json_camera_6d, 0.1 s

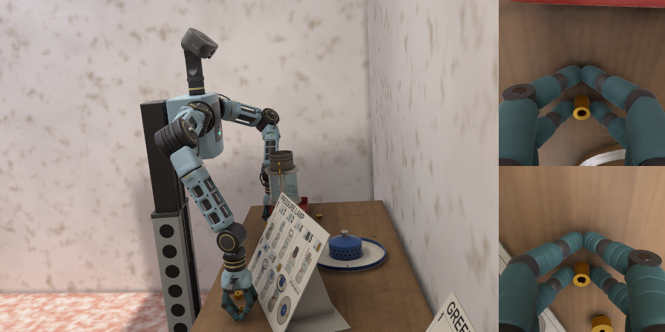R -25 405 1236, 9 97 21, -99 6 16, 0, tips 18 -6 132, 19 8 132, -19 15 131, -19 -16 131. L 110 244 1917, 10 97 21, 99 -6 -16, 0, tips 19 6 132, 19 -7 132, -19 -15 131, -19 15 131. Base. Camera 1414, -9 -97 -21
{"right": {"position": [-0.025, 0.405, 1.236], "rotation": [-0.140, 0.226, -0.964, -0.986, 0.060, 0.157], "gripper": 0.000, "thumb": [0.018, -0.006, 0.132], "index": [0.019, 0.008, 0.132], "middle": [-0.019, 0.015, 0.131], "ring": [-0.019, -0.016, 0.131]}, "left": {"position": [0.110, 0.244, 1.917], "rotation": [0.143, -0.223, 0.964, 0.985, -0.062, -0.161], "gripper": 0.000, "thumb": [0.019, 0.006, 0.132], "index": [0.019, -0.007, 0.132], "middle": [-0.019, -0.015, 0.131], "ring": [-0.019, 0.015, 0.131]}, "base": [0.000, 0.000, 0.000]}

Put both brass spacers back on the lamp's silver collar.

{"right": {"position": [-0.027, 0.391, 1.233], "rotation": [-0.140, 0.226, -0.964, -0.986, 0.060, 0.157], "gripper": 0.000, "thumb": [0.018, -0.004, 0.130], "index": [0.019, 0.004, 0.129], "middle": [-0.019, 0.010, 0.129], "ring": [-0.019, -0.010, 0.129]}, "left": {"position": [0.108, 0.229, 1.914], "rotation": [0.143, -0.223, 0.964, 0.985, -0.062, -0.161], "gripper": 0.000, "thumb": [0.019, 0.004, 0.130], "index": [0.019, -0.004, 0.129], "middle": [-0.019, -0.009, 0.129], "ring": [-0.019, 0.010, 0.129]}, "base": [0.000, 0.000, 0.000]}
